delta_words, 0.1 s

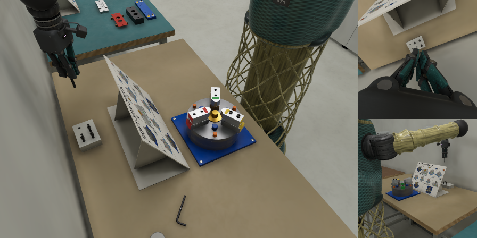R -321 493 605, -1 100 -1, -21 -1 -98, 6. Base. Camera 832, 1 76 65, 100 -1 0

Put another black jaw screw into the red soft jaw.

R right 43 up 38 away 1 ccw 17 close 6 B500500500
